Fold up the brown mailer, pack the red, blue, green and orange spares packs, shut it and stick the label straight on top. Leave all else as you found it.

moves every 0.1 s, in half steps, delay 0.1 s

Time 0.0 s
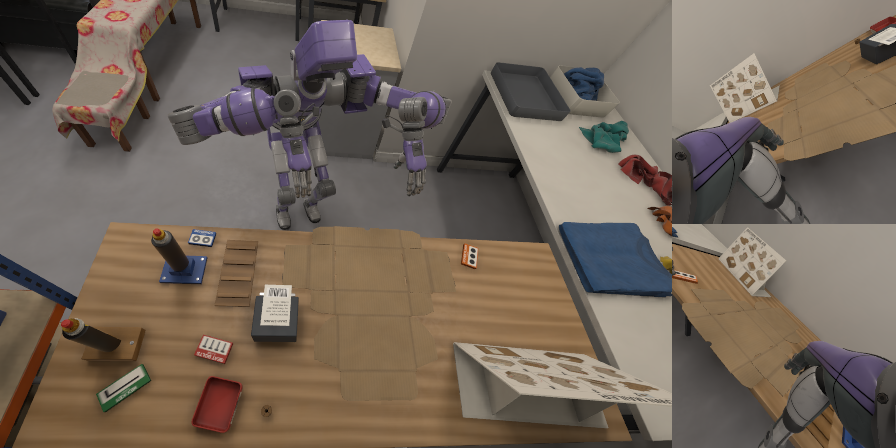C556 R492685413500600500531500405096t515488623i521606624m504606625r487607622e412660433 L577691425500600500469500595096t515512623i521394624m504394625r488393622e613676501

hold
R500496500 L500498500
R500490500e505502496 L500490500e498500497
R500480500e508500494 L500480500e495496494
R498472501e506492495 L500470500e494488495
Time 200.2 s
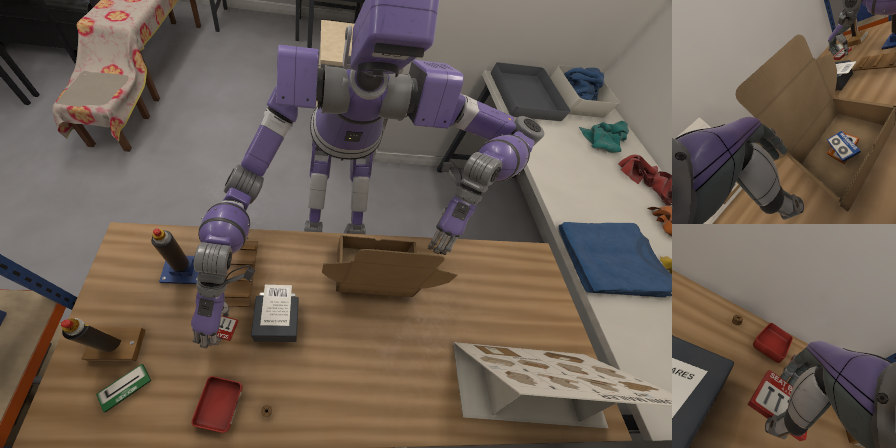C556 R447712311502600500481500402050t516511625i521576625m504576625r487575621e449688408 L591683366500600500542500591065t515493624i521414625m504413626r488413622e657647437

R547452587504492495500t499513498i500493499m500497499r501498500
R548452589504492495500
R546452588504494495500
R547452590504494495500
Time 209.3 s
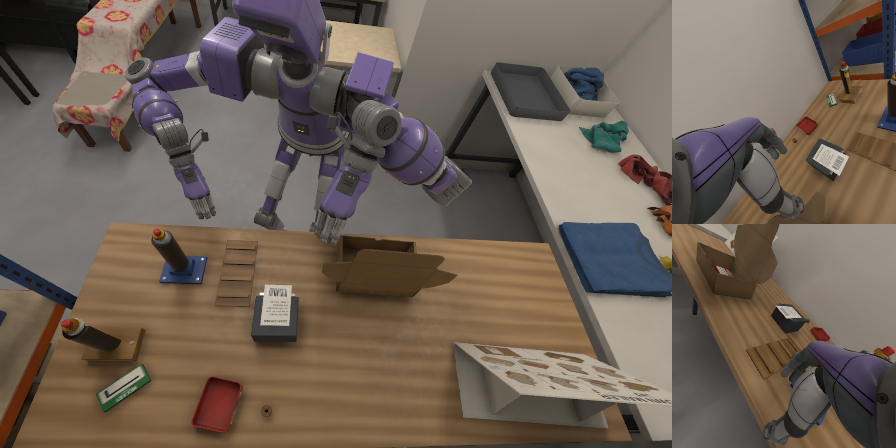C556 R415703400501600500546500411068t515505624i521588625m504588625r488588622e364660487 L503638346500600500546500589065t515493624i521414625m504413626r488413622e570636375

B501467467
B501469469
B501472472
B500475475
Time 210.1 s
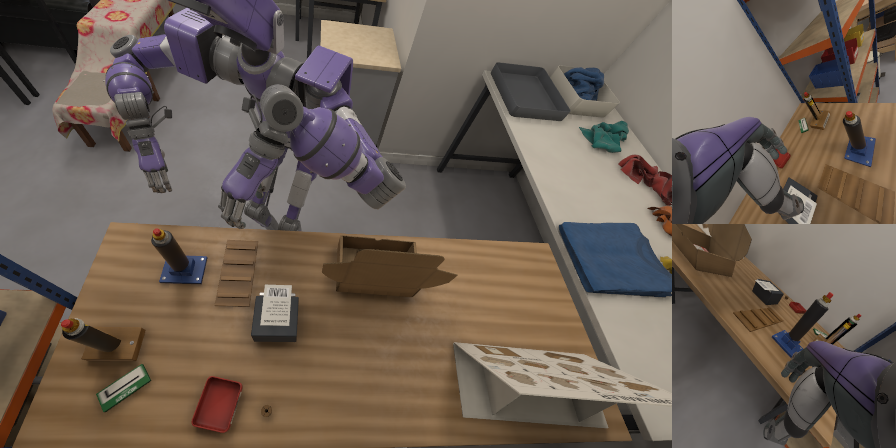C556 R383703419501600500532500405068t515505624i521588625m504588625r488588622e348660511 L462638352500600500559500581065t515493624i521414625m504413626r488413622e535636371

B500496496
B505497492
B514493478
B524487460
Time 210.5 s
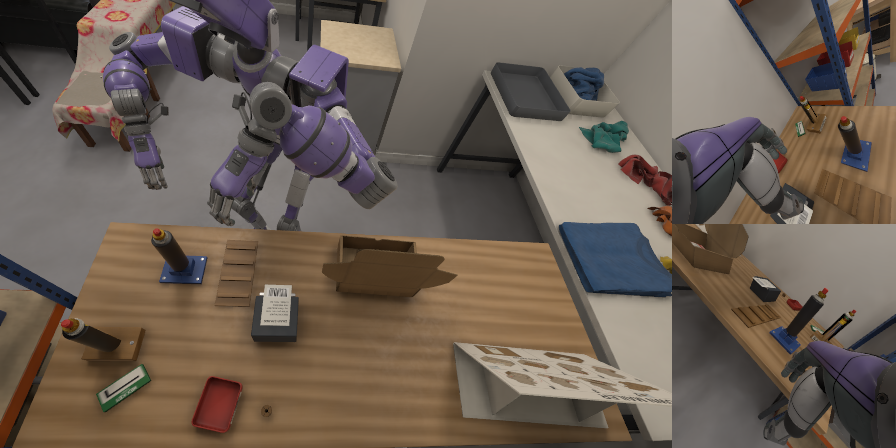C556 R380703421500600500530500404068t515505624i521588625m504588625r488588622e346660514 L458637353500600500561500579065t515493624i521414625m504413626r488413622e529636368

B533481445
B539477435
B541475431
B540476433
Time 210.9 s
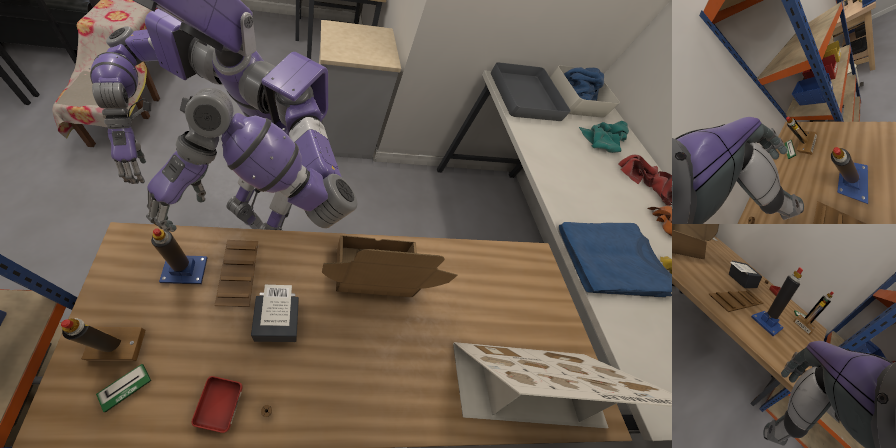C556 R357703427500600500513500401068t515505624i521588625m504588625r488588622e339660526 L422638347500600500573500568065t515493624i521414625m504413626r488413622e493636349

B536479440
B529483450
B521488464
B511494481
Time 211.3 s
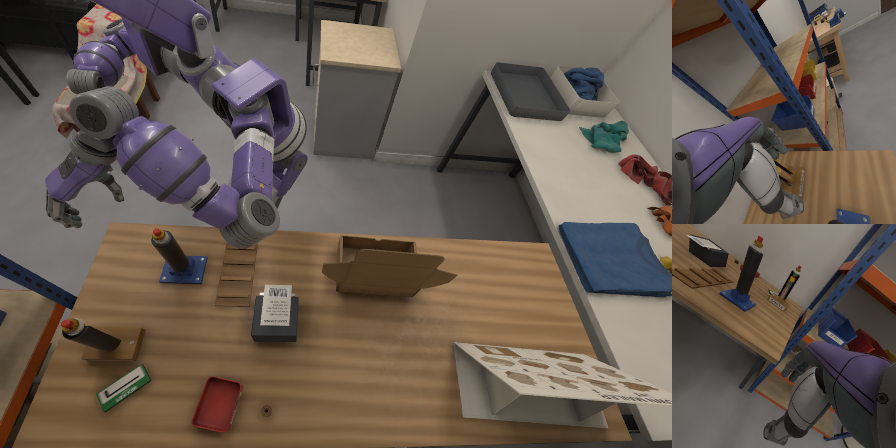C556 R335703437501600500497500400068t515505624i521588625m504588625r488588622e334660537 L386638347500600500584500555065t515493624i521414625m504413626r488413622e460636339

hold
hold
hold
hold
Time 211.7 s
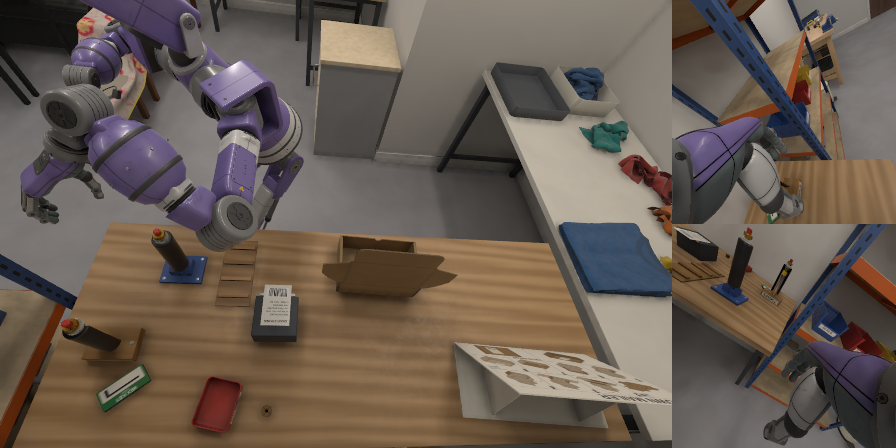C556 R334703439500600500495500400068t515505624i521588625m504588625r488588622e334660537 L383638348500600500585500553065t515493624i521414625m504413626r488413622e458636338

hold
hold
hold
Li500499500
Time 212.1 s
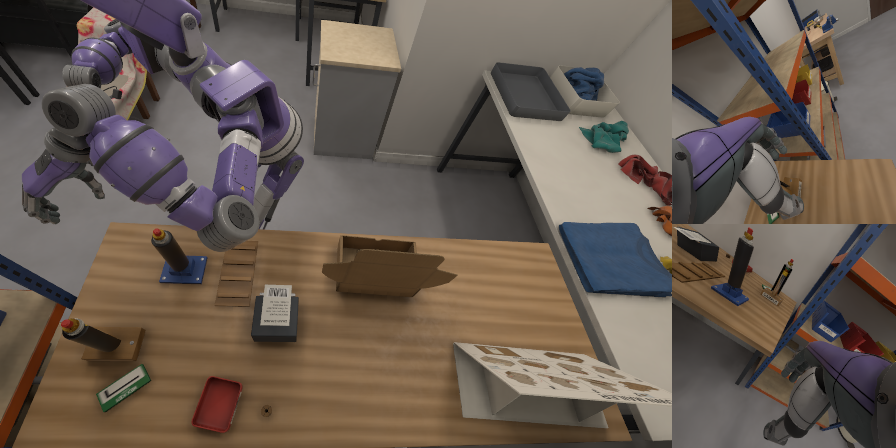C556 R334703439501600500495500400068t515505624i521588625m504588625r488588622e334660537 L383638348500600500585500553065t515493624i521414625m504413626r488413622e458636338

Lt500508500i500490498m500496499r500499500
Lt499518498i500480495m500483496r500490498
Lt498533490i500464486m500471491r500478495
Lt502532486i500467484m500465486r500468489
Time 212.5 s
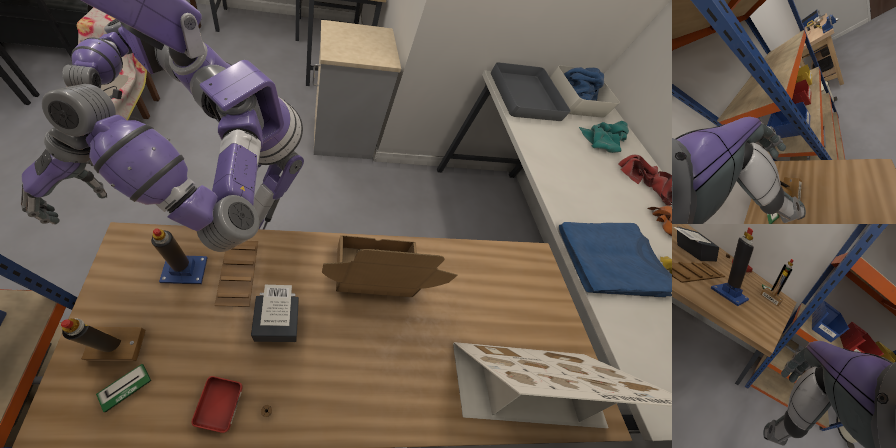C556 R334703439501600500495500400068t515505624i521588625m504588625r488588622e334660537 L383638348500600500585500553090t515506624i521399622m504402623r488407621e458636338

Lt501523487m500477489r500471487
Lt500512490i500491494r500481490
Lm500494496r500490494
Lt500502497r500494496
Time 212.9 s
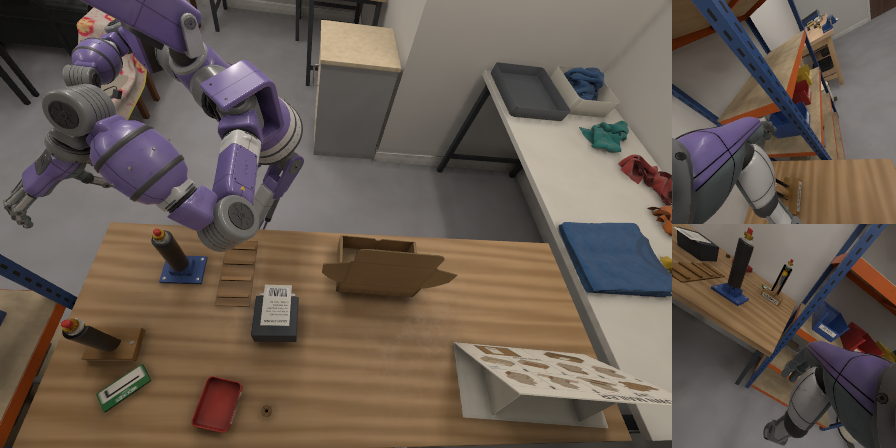C556 R334703439501600500495500400068t515505624i521588625m504588625r488588622e334660537 L383638348500600500585500553096t515535608i521371607m504373611r487373608e458636338

L503504488t500495504i500505504m500504504r500504503
L513520453t500491507i500506505m500505504r500505504e546494505
L521534422500498500500i500506505m500505505r500505504e569500509
L527538405t500497502i500506504m500505504r500504504
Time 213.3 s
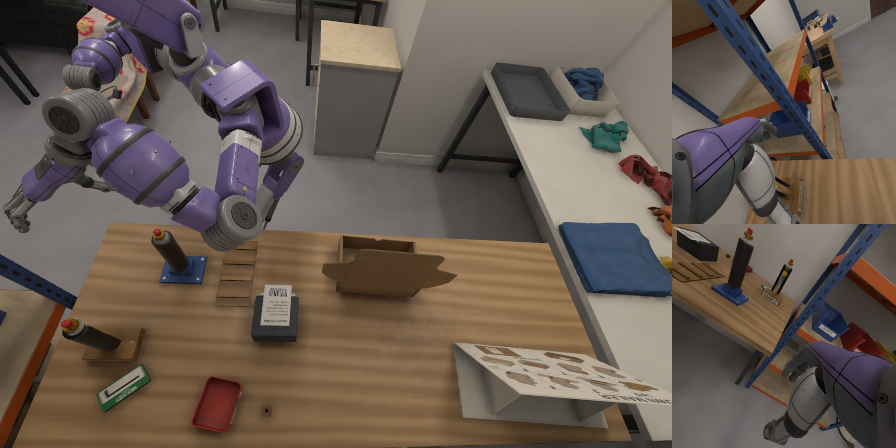C556 R334703439501600500495500400068t515505624i521588625m504588625r488588622e334660537 L384640342500600500585500553096t515530612i521375611m504375613r488375609e466636339

L526540404500498500500i500506504m500505504r500504504
L524538405498496501500t501500500r500504503
L524540405t500499501
L527540405t500498501
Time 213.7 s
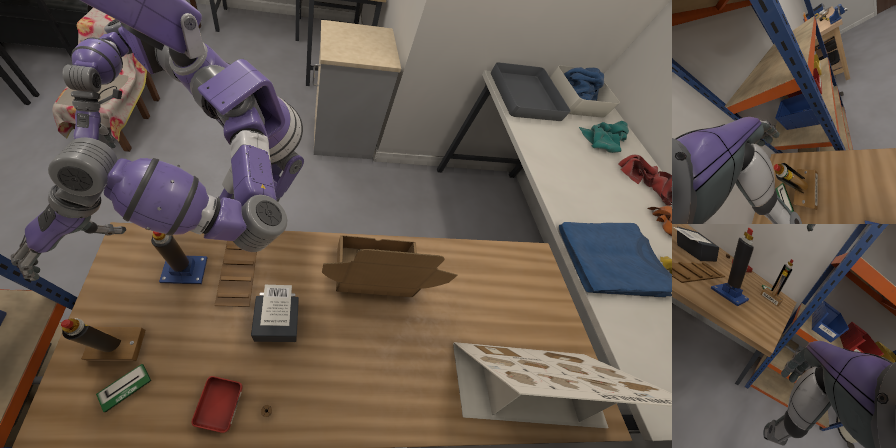C556 R334703439501600500495500400068t515505624i521588625m504588625r488588622e334660537 L390649321500600500584500555096t515528613i521381616m504380617r488380613e475639341

L525540406500498500500t500498501
L524540405500496500500t500501500m500501500
L522542409t500502499i500499500m500500499
L517552412498498501500t500499501m501500500
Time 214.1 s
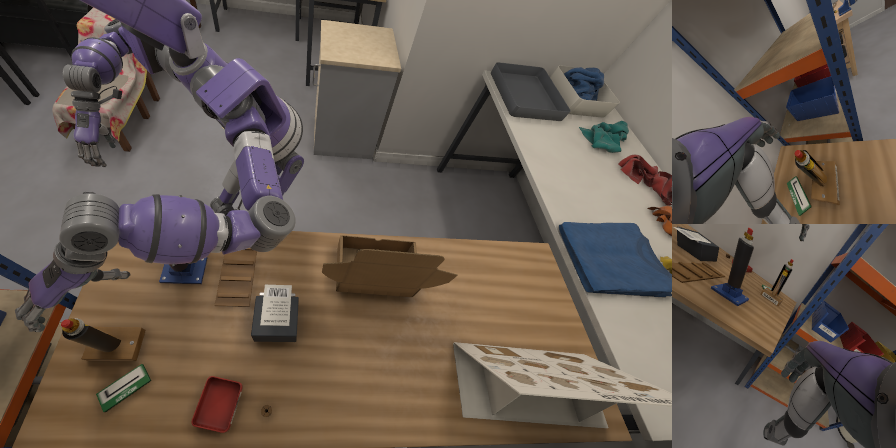C556 R334703439500600500495500400068t515505624i521588625m504588625r488588622e334660537 L394656304500600501583500556096t515526615i521382616m504381617r488380613e476640342

L513562420498496501500m500499500
L506574431i500501500
L499586438
L491590452
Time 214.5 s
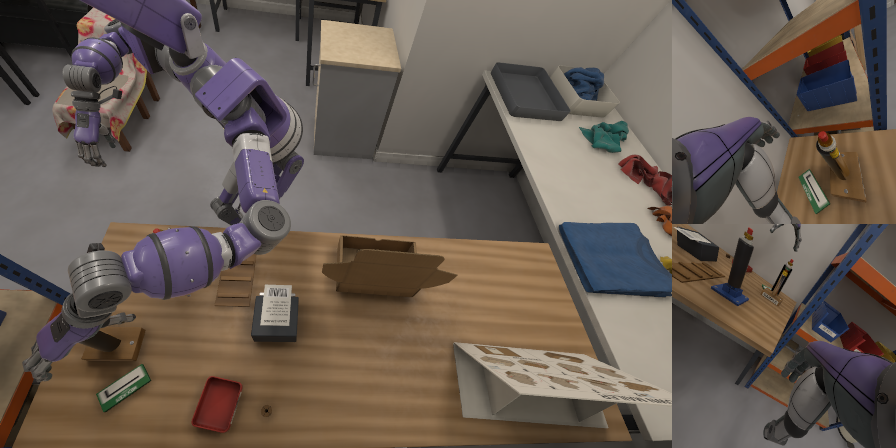C556 R334703439500600500495500400068t515505624i521588625m504588625r488588622e334660537 L397671285499600500582500558096t515525616i521381616m504380617r488380613e472646342

L488594457497498500500
L487594460
L489596461500498500500
L489596461500498500500
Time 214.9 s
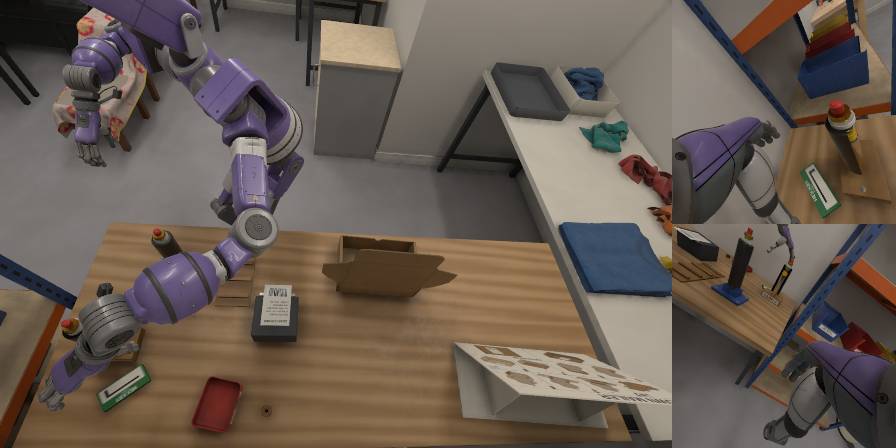C556 R334703439500600500495500400068t515505624i521588625m504588625r488588622e334660537 L395691275500600500581500558096t515525616i521382616m504380617r488380613e465653342

L489586466
L493550480
L497514492
hold
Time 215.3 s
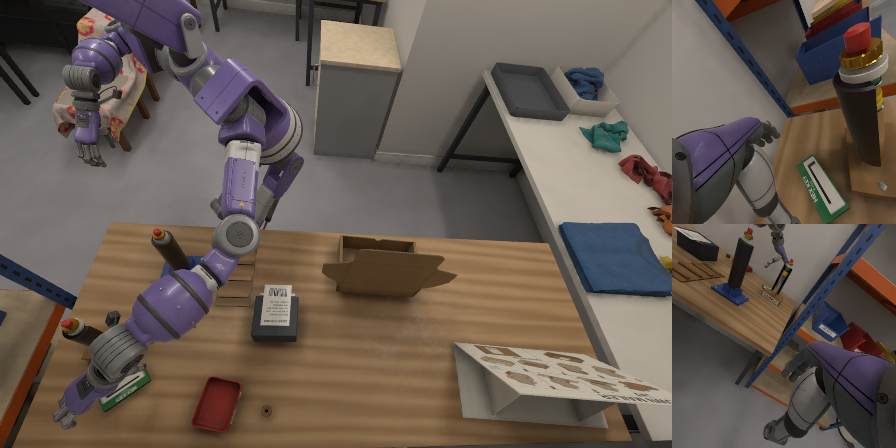C556 R334703439501600500495500400068t515505624i521588625m504588625r488588622e334660537 L394706270500600500581500559096t515525616i521382616m504380617r488380613e457657342

hold
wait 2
L500498500
hold
L500498500
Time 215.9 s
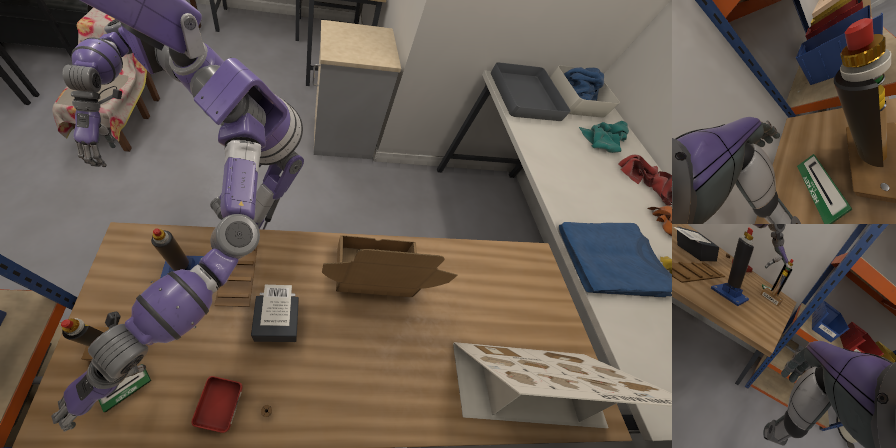C556 R334703439501600500495500400068t515505624i521588625m504588625r488588622e334660537 L394705270500600500581500559096t515525616i521382616m504380617r488380613e457657342

hold
hold
L492542509500496500500i500499500m500501500
L483586518500494500500i500500501
L478610521500494500500
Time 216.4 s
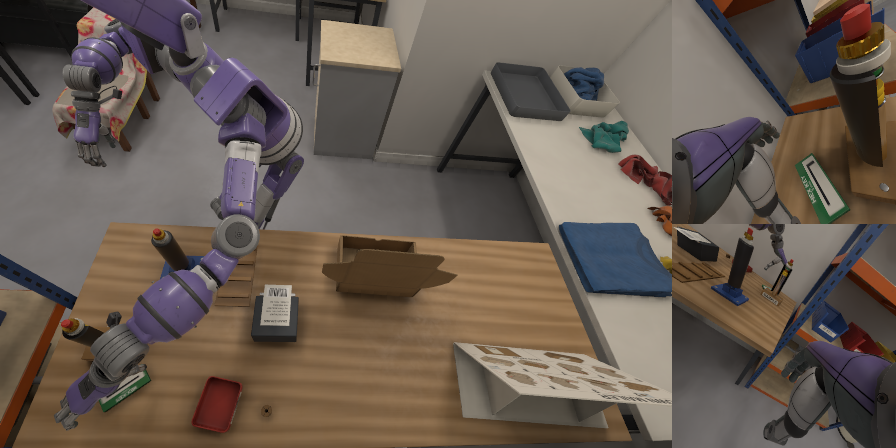C556 R334703439500600500495500400068t515505624i521588625m504588625r488588622e334660537 L392714271500600500579500561096t515525616i521381616m504381617r488380613e457660343

L484602515498494501500t500498501i500503502m500502502r500502502
L492576509t500492505i500508505m500508506r500508505e480524510
L498544504t500489506i500513507m500512507r500512507
L500516500500500500500t500491506i500513507m500513506r500512506
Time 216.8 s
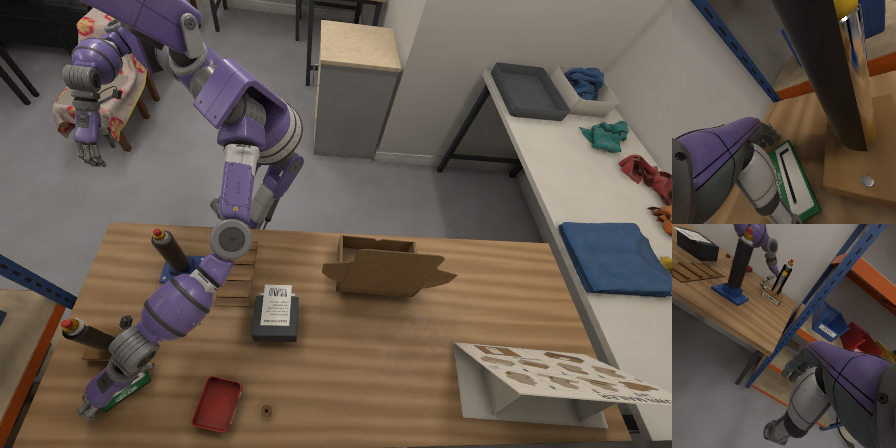C556 R334703439500600500495500400068t515505624i521588625m504588625r488588622e334660537 L390730273499600499578501563096t515518620i521389621m504388623r488388618e453666346

Lt500493503i500506503m500506503r500504503
Lt500504498i500499500m500505502r500504501
Lt500502499i500502501m500501500r500499500
Lt500491503i500505502m500502500r500501500
